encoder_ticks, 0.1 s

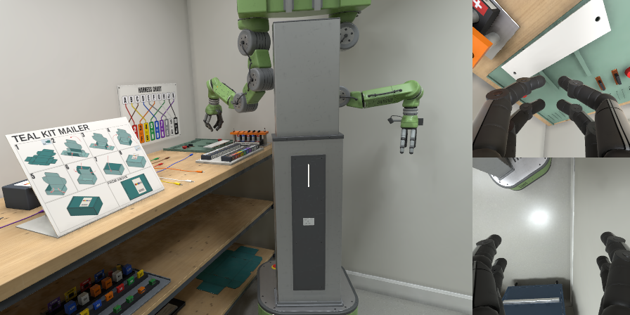R joints 98 -47 71 74 138 122 67, 40 -479 37, 0 0 -100, 89 -46 0, 126, tips 18 -74 147, 18 74 147, -18 74 147, -18 -74 147. L joints 36 -17 58 72 43 -118 -56, 459 453 113, 27 12 -96, -49 87 -3, 16, tips 18 16 147, 18 -16 147, -18 -16 146, -18 16 146. Torso joints 808. Base. Camera -1508 200 370, 97 6 -22, 5 -100 -5
3166,1513,2854,2895,3618,3435,2815,126,18,-74,147,18,74,147,-18,74,147,-18,-74,147,2457,1857,2703,2866,2539,706,1416,16,18,16,147,18,-16,147,-18,-16,146,-18,16,146,808,0,0,2048

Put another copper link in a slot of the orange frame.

3165,1512,2854,2896,3618,3434,2816,126,18,-74,147,18,74,147,-18,74,147,-18,-74,147,2497,1952,2663,2776,2473,752,1495,16,18,16,147,18,-16,146,-18,-15,146,-18,16,146,808,0,0,2048
